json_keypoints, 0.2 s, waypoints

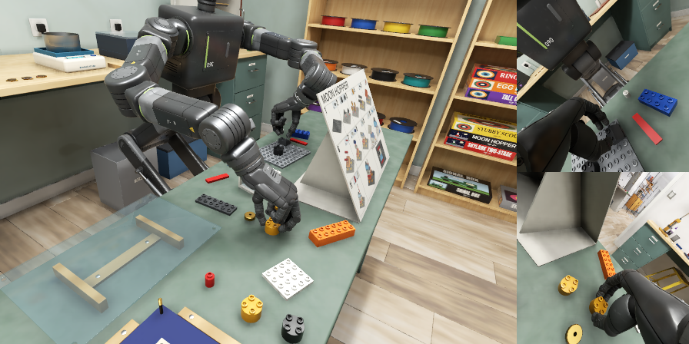R 642 -471 783, 0 0 -100, 94 35 0, 24, tips 15 25 124, 24 64 125, 6 65 125, -10 43 56, -22 42 51. L 449 -69 810, 0 0 -100, 99 -16 0, 20, tips 15 -31 124, 24 -66 125, 6 -66 125, -10 -40 66, -21 -39 59. Base. Camera 855 -919 1173, -44 76 -49, 84 54 8
{"right": {"points": [641.4, -470.9, 903.2, 621.2, -478.6, 783.1, 662.9, -463.2, 783.3], "thumb": [15.4, 25.1, 124.2], "index": [24.0, 64.2, 125.4], "middle": [6.3, 64.9, 125.4], "ring": [-9.7, 42.6, 55.9], "little": [-22.0, 41.9, 50.5]}, "left": {"points": [449.6, -69.5, 930.1, 468.9, -72.6, 810.1, 429.6, -66.2, 810.2], "thumb": [15.0, -31.2, 123.9], "index": [23.8, -66.2, 125.2], "middle": [6.3, -65.8, 125.0], "ring": [-9.8, -40.1, 65.6], "little": [-21.5, -39.1, 59.4]}, "base": [0.0, 0.0, 0.000]}

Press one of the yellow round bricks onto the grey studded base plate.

{"right": {"points": [641.4, -470.7, 902.8, 627.9, -476.0, 782.8, 655.9, -465.6, 782.9], "thumb": [17.1, 41.7, 119.7], "index": [22.4, 55.2, 123.1], "middle": [6.1, 56.4, 122.4], "ring": [-9.8, 42.8, 55.7], "little": [-21.7, 41.9, 50.5]}, "left": {"points": [449.5, -69.3, 929.2, 465.9, -71.9, 809.1, 432.3, -66.5, 809.3], "thumb": [15.0, -34.2, 124.2], "index": [23.7, -62.1, 125.2], "middle": [6.1, -61.5, 125.1], "ring": [-9.8, -40.2, 66.1], "little": [-21.3, -39.2, 59.9]}, "base": [0.0, 0.3, 0.000]}
